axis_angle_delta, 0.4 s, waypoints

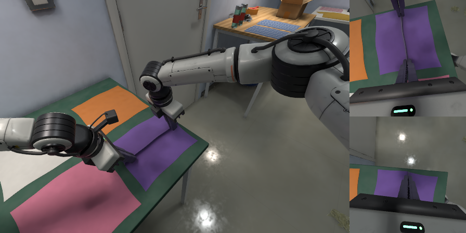R 547 -35 16, 16 -19 -97, -77 -64 0, 3. L 420 116 17, 27 -33 -91, -77 -64 0, 4. Base. Head -5 46. Camera 150 -7 481, 69 -6 -72, -9 -100 0

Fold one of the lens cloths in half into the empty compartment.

right position: 0.0 0.0 -0.2; rotation: -0.81 0.01 0.58 0.5; gripper: 0.9
left position: 0.0 0.0 -0.1; rotation: 0.07 1.00 -0.02 0.1; gripper: 0.9
base: 0.0 0.0 0.0
head: 0.1 0.0
